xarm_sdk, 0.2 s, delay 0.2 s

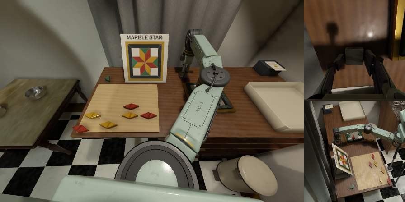R 895 -167 831, 0 0 -100, -100 2 0, 59. Base. Camera 231 7 1303, 61 6 -79, 10 -100 0
arm.set_servo_cartesian([895.0, -167.2, 831.4, 180.0, -0.1, -91.2])
arm.set_gripper_position(419)
base.move(0.0, 0.0, 0.0)

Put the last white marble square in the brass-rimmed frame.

arm.set_servo_cartesian([895.1, -167.2, 830.9, 180.0, -0.1, -90.7])
arm.set_gripper_position(135)
base.move(-0.1, 0.0, 0.0)
